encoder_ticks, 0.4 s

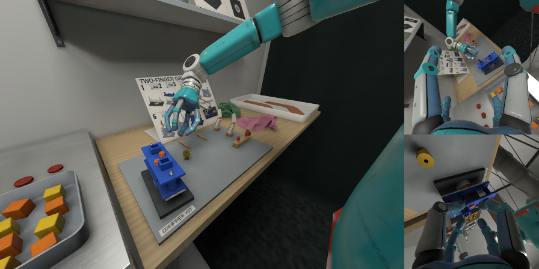R joints 78 60 -99 77 -30 71 63, 447 -244 1013, -35 62 -70, -42 56 71, 37, tips 0 -25 123, 25 0 123, 0 25 124, -25 0 123. L joints 51 42 -16 111 -75 77 -114, 419 93 1265, 1 -89 -46, -100 -1 0, 126, tips 0 73 123, 73 0 123, 0 -73 123, -73 0 123. Torso joints 560. Base. Head -42 28. Camera 144 -61 1182, 66 -59 -47, -67 -74 0
2938,2729,916,2919,1710,2854,2770,37,0,-25,123,25,0,123,0,25,124,-25,0,123,2632,2531,1871,3312,1193,2920,754,126,0,73,123,73,0,123,0,-73,123,-73,0,123,560,0,0,2048,1570,2365

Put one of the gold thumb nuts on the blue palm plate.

3055,2768,854,3114,1433,2718,2751,37,0,-25,123,25,0,124,0,25,123,-25,0,124,2631,2531,1871,3312,1193,2920,754,126,0,73,123,73,0,123,0,-73,123,-73,0,123,560,0,0,2048,1570,2365
